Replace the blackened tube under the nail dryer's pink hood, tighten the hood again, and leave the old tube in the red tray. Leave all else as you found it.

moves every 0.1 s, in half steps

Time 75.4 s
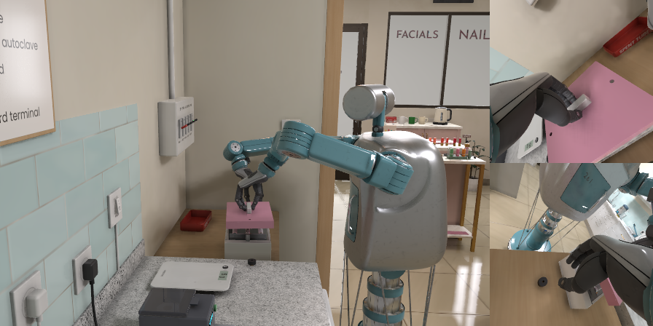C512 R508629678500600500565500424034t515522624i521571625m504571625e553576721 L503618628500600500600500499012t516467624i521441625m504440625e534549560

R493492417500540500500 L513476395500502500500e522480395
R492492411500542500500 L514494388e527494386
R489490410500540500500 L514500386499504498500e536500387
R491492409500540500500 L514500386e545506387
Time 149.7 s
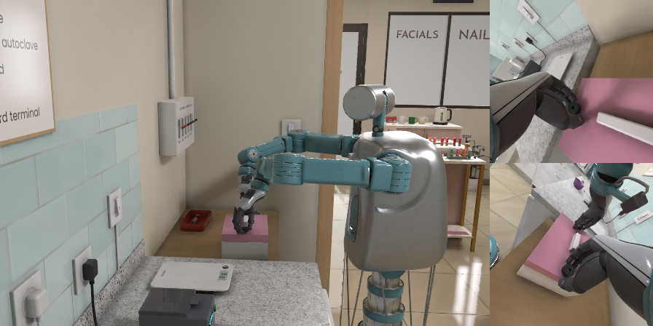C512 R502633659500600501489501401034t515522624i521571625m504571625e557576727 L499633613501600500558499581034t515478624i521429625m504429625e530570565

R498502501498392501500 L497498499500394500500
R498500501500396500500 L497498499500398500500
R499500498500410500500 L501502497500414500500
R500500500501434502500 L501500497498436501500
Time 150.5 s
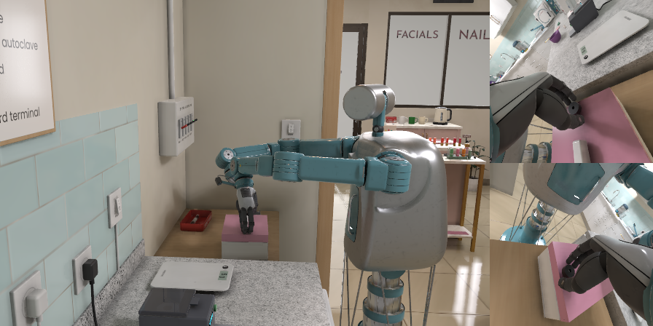C512 R502633659500600499569499427034t515522624i521571625m504571625e545580703 L499633613500600500475500597034t515478624i521429625m504429625e532572580

Rt500501500m500499500 Lt500499500i500501500m500501500
Rt500506500i500494500m500493500 Lt500493500i500507500m500506500
Rt500511500i500489500m500489500 Lt500491500i500509500m500508500
Rt500504499i500498499m500499499 Lt501493499i500504499m500502500
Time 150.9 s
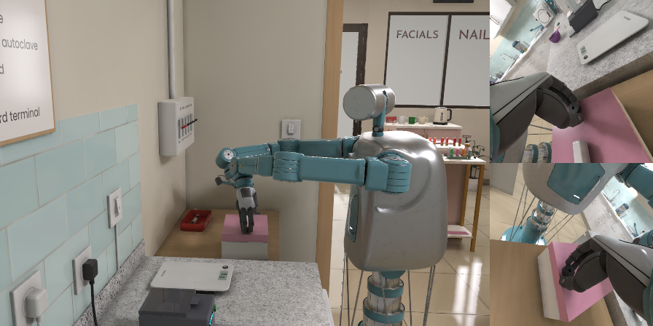C512 R502633659500600500569500427023t515528624i521566625m504566626e545580702 L499633613500600500476500597024t515473624i521434626m504434625e532572580

Rt501510497i499494498m501498498 Lt500501500i500502500m500502500
Rt502517494i499490496m501495497 Lt500499500m500502500
Rt502519494i499487496m501493498 Lt501490498i500507499m500504499
Ri499487496m500493498 Lt502481495i499512496m500506498
Rt502518494i499487496m500493498 L500500500500502500500t502476492i499515495m500507497
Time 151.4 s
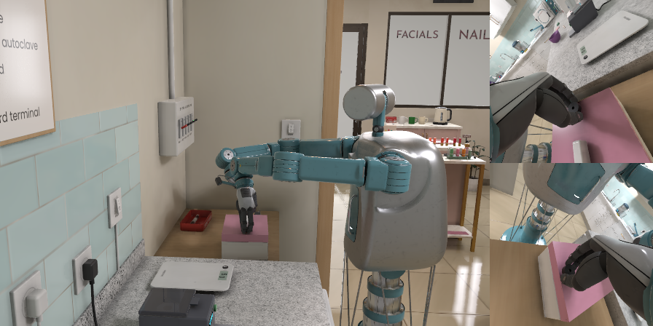C512 R502633659500600500569500427019t515531623i521565624m504565625e545580703 L499633613500600500476500597019t515471624i521437625m504436625e532572580

R500500500500518500500 L501500502500520500500t502478492
R500500500500544500500 L501500502500544500500t502477492i500515495m501508497e497478484
R502500499500574500500e533496586 L501500502500572500500
R501500497500596500500 L501500502500594500500t501478492
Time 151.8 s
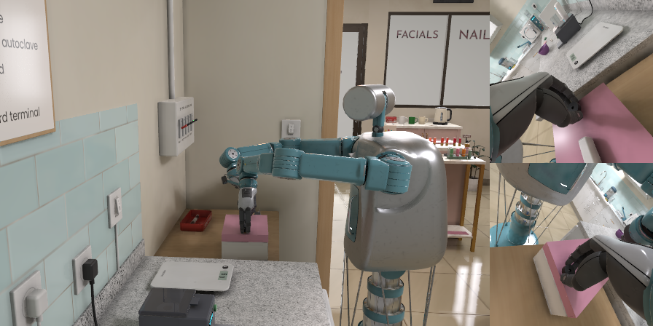C512 R502633659500600500546500411018t515531623i521565624m504565625e549580712 L499633613500600500505500600017t516470624i522438625m504437625e531569577

R501500497500608500500 L503500501500606500500
R500500496498612501500e552472584 L503500501500610500500e497464431
R498500496498600501500 L502500499500600500500
R498500496498586501500e527446534 L502500499500584500500
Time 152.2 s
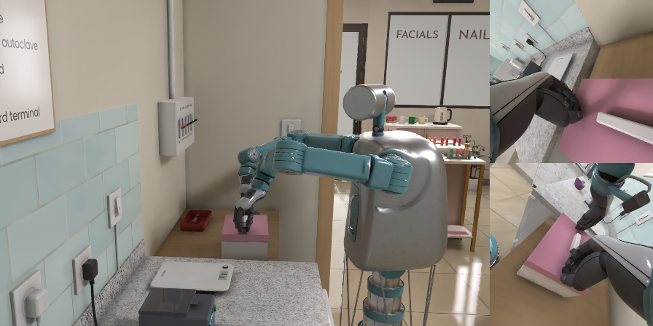C512 R502633659500600501481501402018t516531623i521564624m504564625e558574729 L500633613500600500566500575017t516470624i522438625m505437625e531562564

R498500496500578500500 L502500499499574498500
R498500496500574500500 L502500499501572497500e508482441
R498500496497570499500e500450491 L501500497502570499500
R498500496497568499500 L501500497500568500500
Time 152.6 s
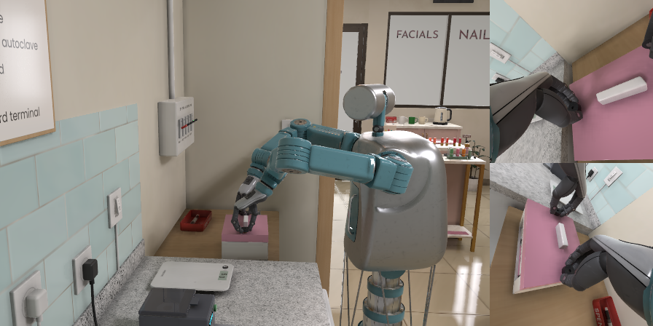C512 R502633658500600501428500430018t516531623i521564624m504564625e560563730 L500633614500600500597500524017t516469624i522438625m505436625e532558552

R498500496499574498500t500519494 L501500497500572500500
R497500497500586500500 L501500497499584498500
R495500498501596502500 L500500496501592497500e524496427
R495500498501598502500 L500502496501594497500
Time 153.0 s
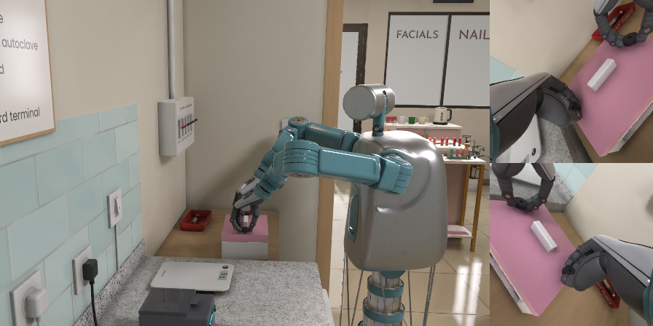C512 R502633658500600500404500473018t514530623i521563624m504564625e557562725 L500633613500600499597500474017t516469624i522437625m505436625e536558538

R495500498500596500500e459498431 L502502495501594497500
R496500500500586500500t503520493i500489497 L500502496502582499500
R496500500502572499500 L500502496502568499500
R496500500502564499500 L498500496500560500500
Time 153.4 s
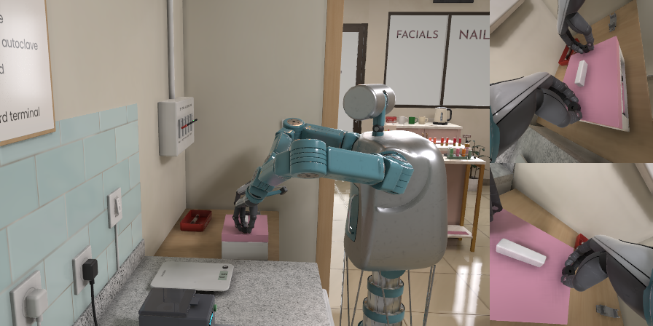C512 R501633658500600500408500540018t513530623i522562624m504564625e550562713 L501633613500600500559500419017t515469624i522437625m505436625e539557531

R496500502500564500500 L497500497499562498500e497552484
R496500502500570500500 L497500497499566498500e492590484
R496502502501574497500 L497500497501572497500e491598495
R496500502501580497500 L498500496500580500500e487582519
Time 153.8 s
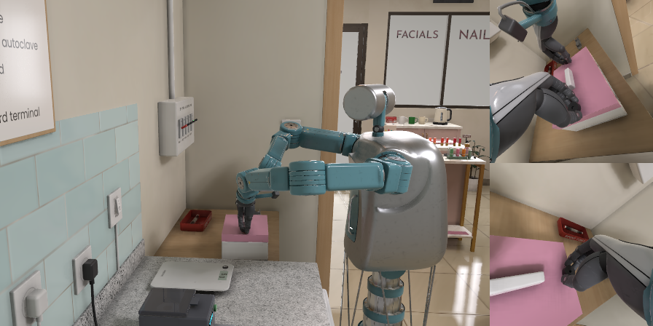C512 R501633658500600500437500578018t513530623i522562624m504564625e546565702 L501633613500600499516499401017t515469624i522437625m505436625e538571529

R496500502499594498500t505520493i499491497 L497502497500594500500
R497502503500606500500e485520425 L497502497500604500500
R500502504501610497500e490506421 L497500497500610500500
R499502503501604497500 L497500497500604500500t503479493i498515494m500510496
